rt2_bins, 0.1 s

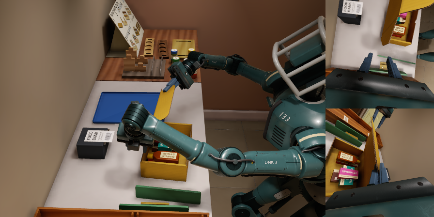R 537 -134 263, 57 76 -31, 53 -5 84, 2. L 623 199 241, 6 -45 -89, -99 9 -11, 41. Base. Camera 492 1126 1005, 4 -84 -55, -100 -5 -1

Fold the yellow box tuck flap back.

0 127 128 126 126 114 129 255 128 128 128 128 128 128 161 128 128 128
